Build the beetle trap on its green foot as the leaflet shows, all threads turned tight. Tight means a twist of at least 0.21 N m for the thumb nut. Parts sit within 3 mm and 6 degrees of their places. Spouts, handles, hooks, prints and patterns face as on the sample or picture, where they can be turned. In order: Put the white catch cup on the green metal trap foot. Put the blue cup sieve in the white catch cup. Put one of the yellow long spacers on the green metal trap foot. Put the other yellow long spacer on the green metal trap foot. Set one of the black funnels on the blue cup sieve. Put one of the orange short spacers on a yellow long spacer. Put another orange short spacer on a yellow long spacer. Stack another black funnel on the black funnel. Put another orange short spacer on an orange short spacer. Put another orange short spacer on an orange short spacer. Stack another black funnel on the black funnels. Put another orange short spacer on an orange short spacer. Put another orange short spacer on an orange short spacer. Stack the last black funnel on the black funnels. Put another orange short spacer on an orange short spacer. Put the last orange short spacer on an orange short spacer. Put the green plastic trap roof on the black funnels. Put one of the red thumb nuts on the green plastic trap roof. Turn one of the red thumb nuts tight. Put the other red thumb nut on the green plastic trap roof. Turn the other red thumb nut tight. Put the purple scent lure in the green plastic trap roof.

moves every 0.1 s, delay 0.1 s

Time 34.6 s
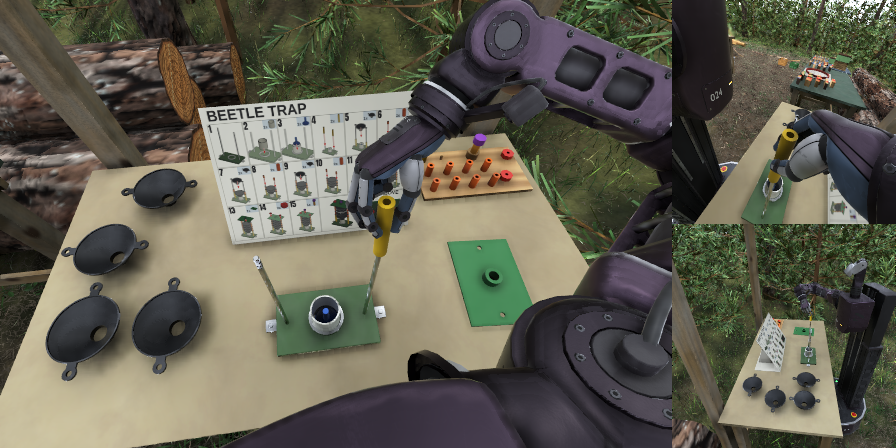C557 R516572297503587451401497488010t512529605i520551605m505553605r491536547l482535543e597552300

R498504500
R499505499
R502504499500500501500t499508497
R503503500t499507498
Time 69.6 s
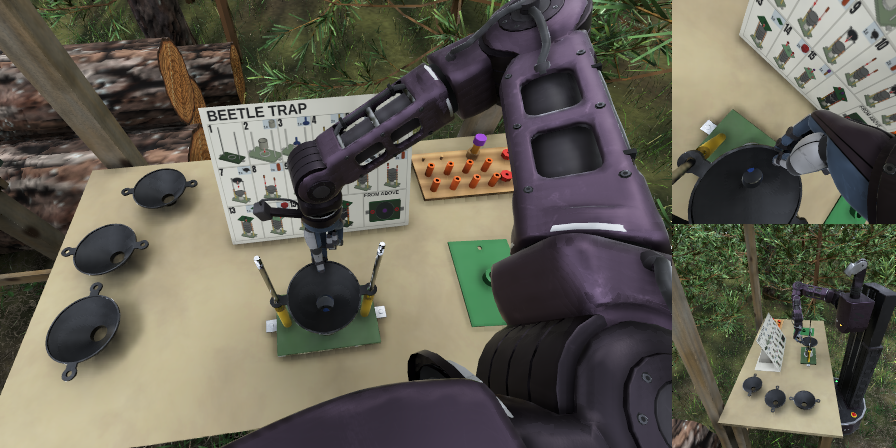C557 R495626308509577437497564577000t512536604i520544605m505544605r492536547l482535542e550543327

R499510499
hold
hold
hold
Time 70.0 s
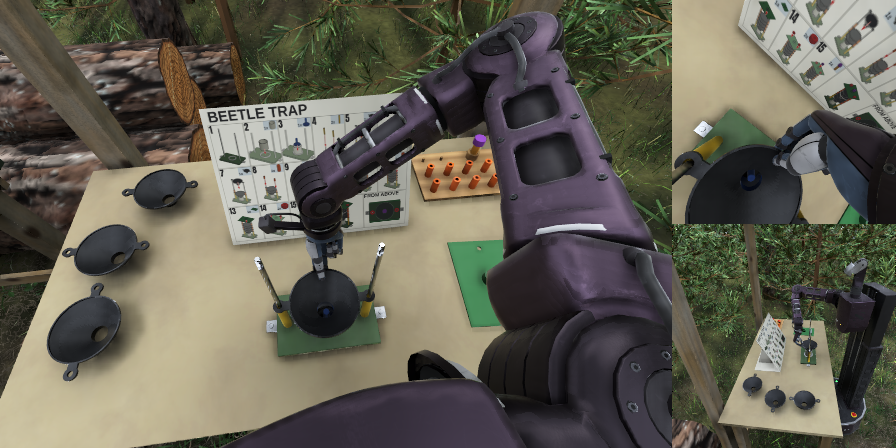C557 R495630308509577437497563577000t512536604i520544605m505545605r492536547l482535542e549545328

hold
Rt506527485i496484492m499485490
Rt501507497i499496498m500496498
Rt500498500i500501500m500501500
Rt501497500i501504500m501504500
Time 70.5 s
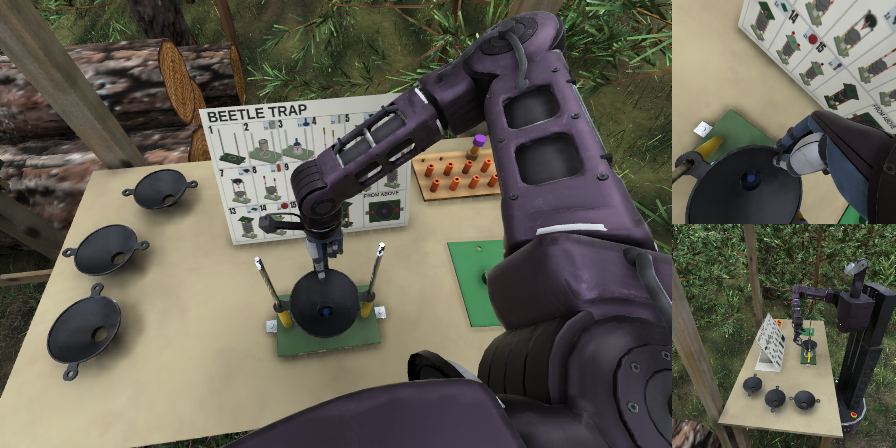C557 R495630308509577437497563577000t512534604i520544605m505545605r492536547l482535542e549545328

Rt501494500i500507500m500507500r500500501l500500501
Rt501481500i501518500m500520500r500499503l501498502
Rt500478500i500520500m500519500l500498504
Rt500484500i500515500m500514500r500498505l501498504
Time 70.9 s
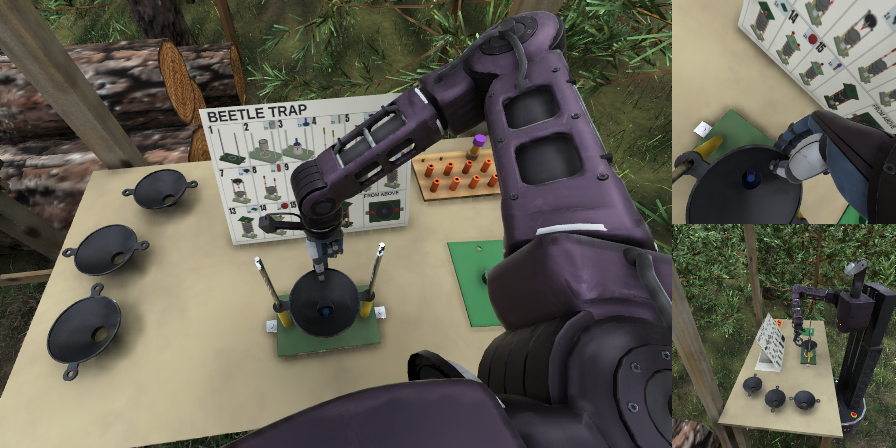C557 R495630308509577437497563577029t513519605i520560605m505562605r492535549l482534544e549545328

Rm500505500r500499503l500499505
hold
Rr500500502
Rl500500501
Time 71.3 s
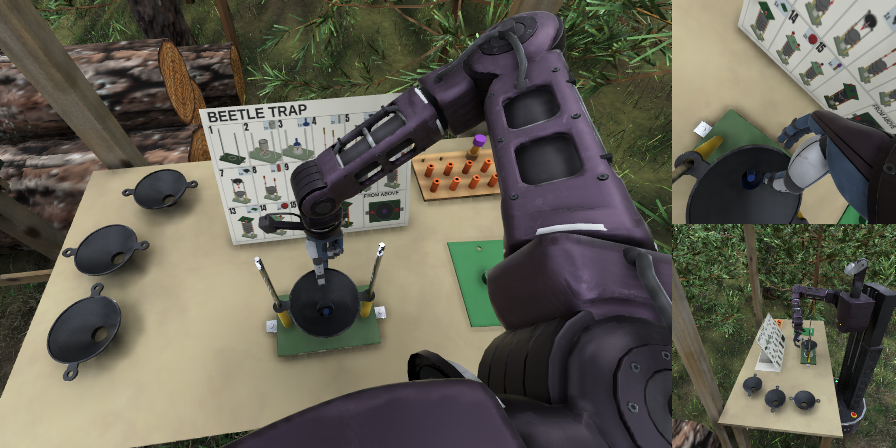C557 R495630308509577437497563577042t512512604i520566605m506567605r492534553l482533549e549545328

Rl500500501
Rr500500502
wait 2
R499498500
R499493504
R500488510500501501500
R504484517502504501500
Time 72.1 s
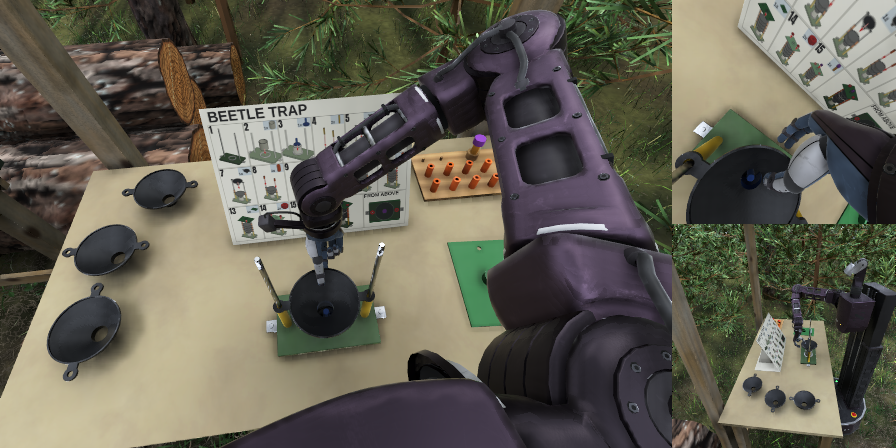C557 R495628309508577437497563577042t512512604i520566605m506567605r492534555l482533550e551543327

R513486522504508502500
R527493526507515504500e544503488
R541503528511522506500e561513480
R551508530513528507500e569521471
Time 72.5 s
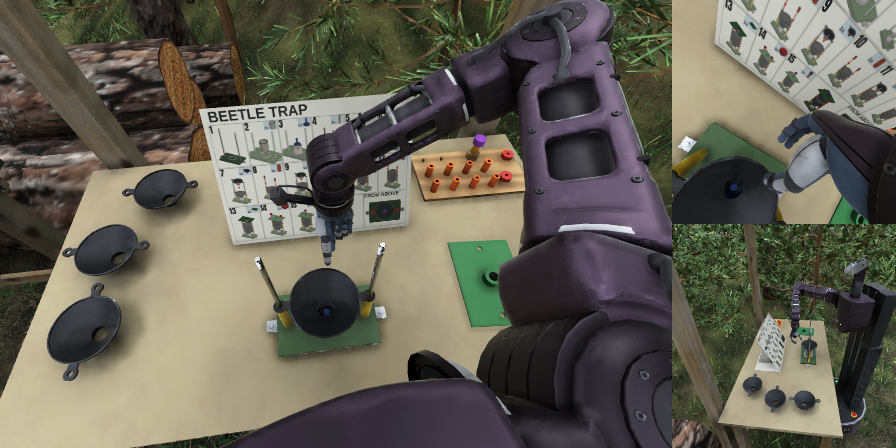C557 R502624319496582442506558581042t512512604i520566605m506567605r492534555l482533550e567544323

R554509531515530507500
R554509532515531507500
R553509532515531507500
R554510533515531507500
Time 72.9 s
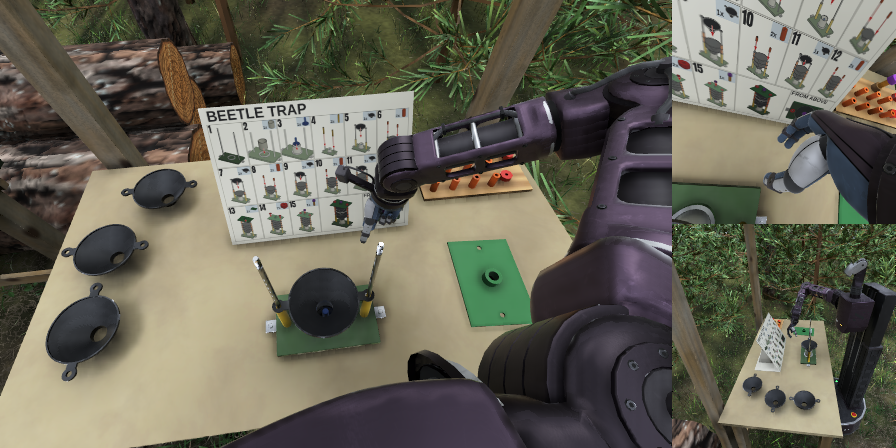C557 R523628333468589467536543583042t512512604i520566605m506567605r492534555l482533550e589550309

R554510533516530505500
R553510532516530500500
R551510532516530496500
R549510532516530494500
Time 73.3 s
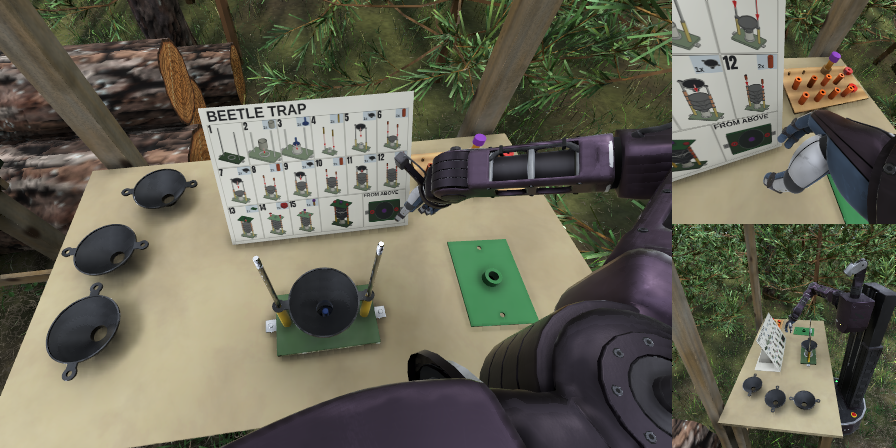C557 R544632347457590503566529569042t512512604i520566605m506567605r492534555l482533550e598553299

R549510533516531493500
R549510533516531493500
R547510532515530494500
R541509530514527494500
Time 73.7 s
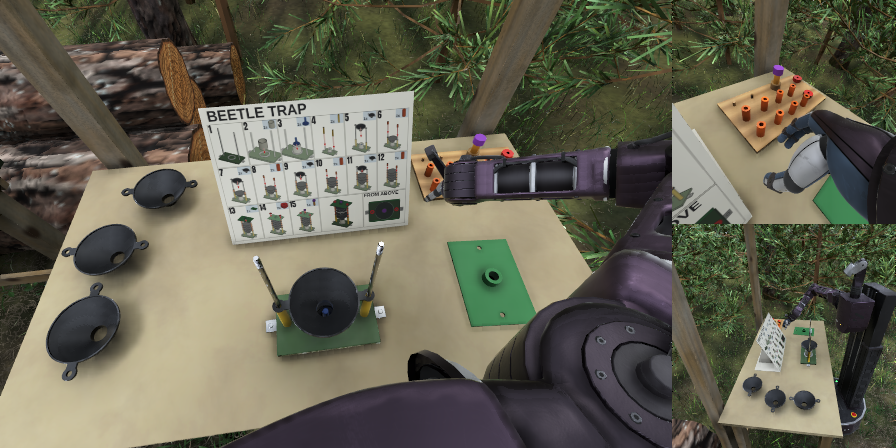C557 R565636361474589537591510539042t512512604i520566605m506567605r492534555l482533550e596557301

R533507525511522495500
R523505517508516496500e490513508
R513503510505510498500e496512501
R505502504
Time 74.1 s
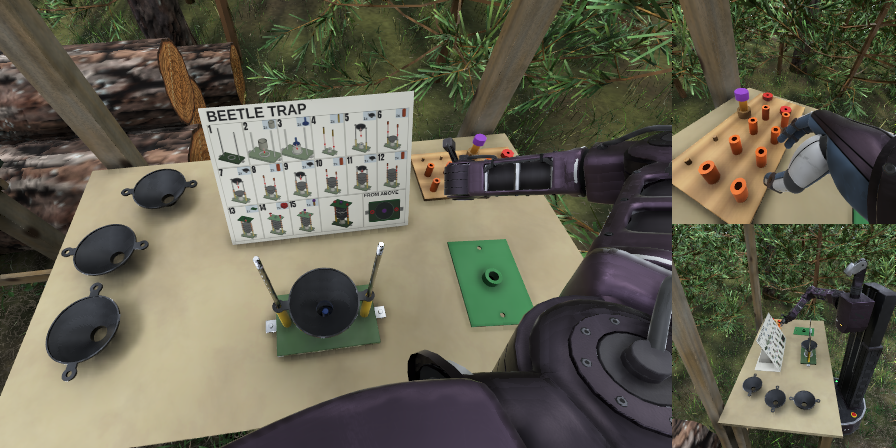C557 R579639371492584554599501514042t512512604i520566605m506567605r492534555l482533550e592561304

hold
hold
hold
hold
hold
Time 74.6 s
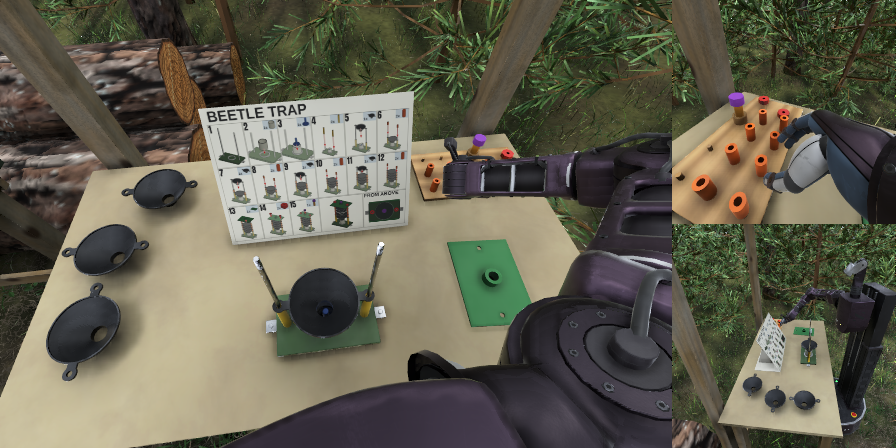C557 R580639371493583555599501512042t512512604i520566605m506567605r492534555l482533550e592562304

hold
R498499500
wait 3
R499504502t500505500i500495500m500495500
R498509506500500499500
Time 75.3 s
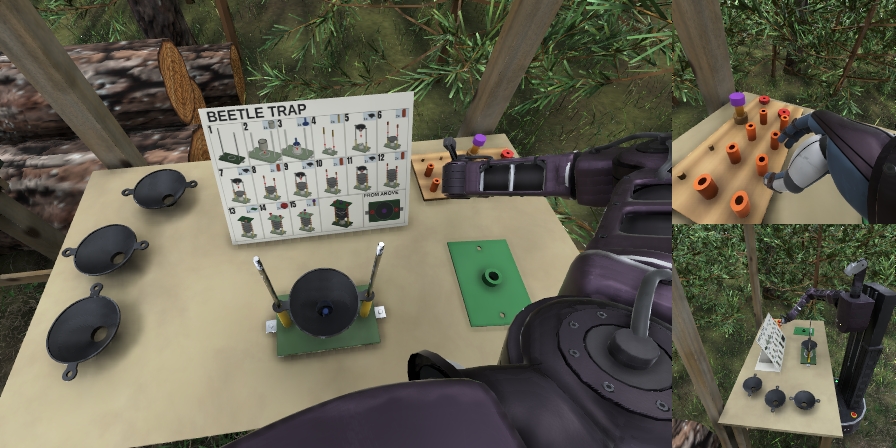C557 R579640372493583555599501512041t512512604i520566605m506566605r492534555l482533550e591563304

R498516511t500505500i500495500m500495500
R497519513t500504500i500495500m500495500
R498517511t500504500i500495500m500495500
R498513508t500504500i500495500m500495500
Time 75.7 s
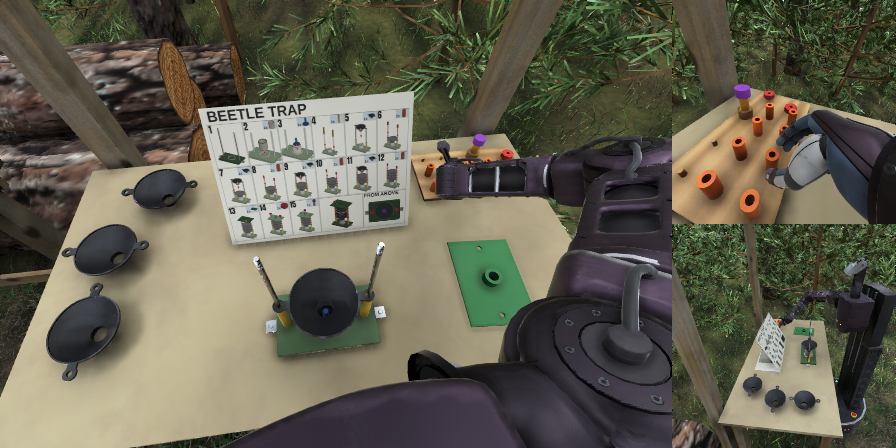C557 R579647377494583555599500511028t513518604i520559605m505559605r492534555l482533550e586567308

R499507504501499500500t500504500i500495500m500495500
R499502501t500504500i500495500m500495500
Rt500504500i500495500m500495500
Rt500504500i500495500m500495500
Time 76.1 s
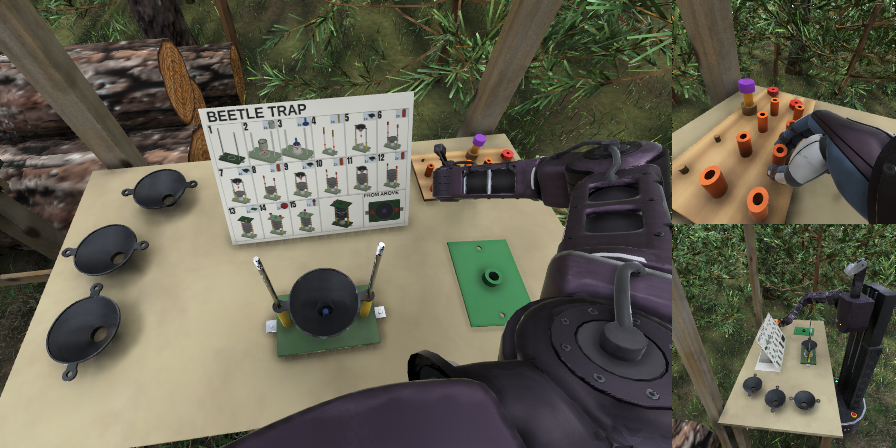C557 R578649378493583556599500512018t513522604i520553605m505553605r492534555l482533550e585569309

Rt500504500i500495500m500495500
Rt500504500i500495500m500494500
Rt500499500m500500499
R499498500t500505499i499498499m500497498
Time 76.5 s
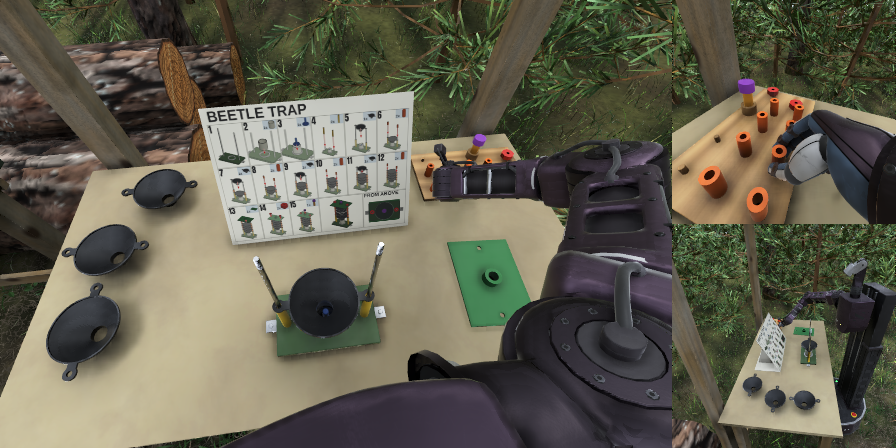C557 R579649378493583556599500512013t513524605i521549606m506550606r492534555l482533550e585569309

R499492500t501510497i499497498m499496497r500500498l501501498e505501496
R499482499t501514496i499496498m499494498e510497493
R496468497500498500500t501511497r500500498e515488491
R490455495500495500500t501507498i499497499m500495498r500500498l500500498
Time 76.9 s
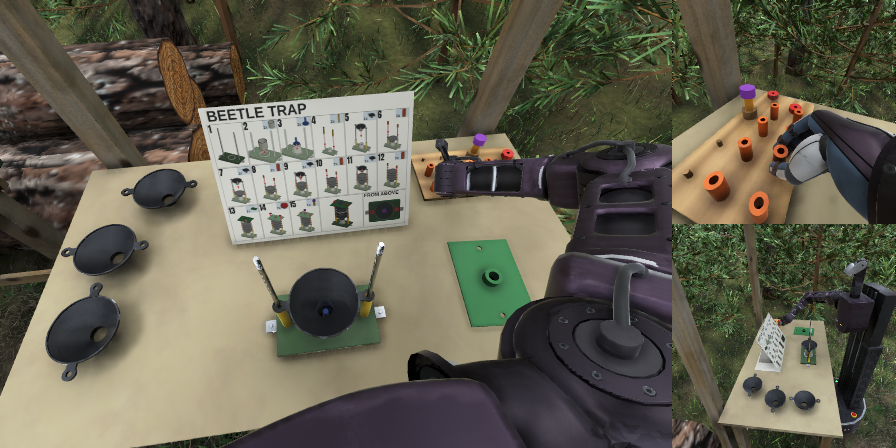C557 R578642378493583555599500513011t513526604i520549605m505550606r492534553l482533548e588566306

R477450489500488500500t501507498i499496499r500500498
R464450483500481500500t501509497m500494497r500500498l500500498
R457451480500476499500t501511497i499495498r500500498l500500498
R454451479499474499500m500494497r500500498
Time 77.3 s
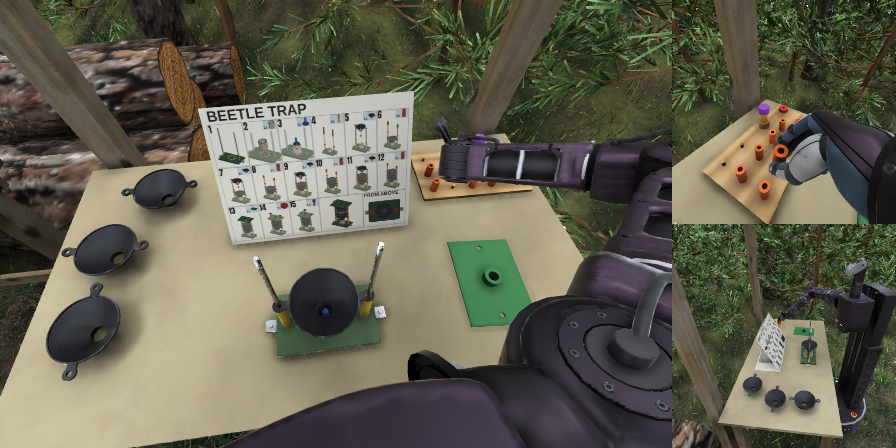C557 R566622372481583552594499535011t513526604i520549605m505550605r492534551l482533546e596558300

R454452478499473500500i499495498r499500498l500501498
R454453478499472500500r499500498
R453455476500470500500r500501498l500501498
R452457474500468499500
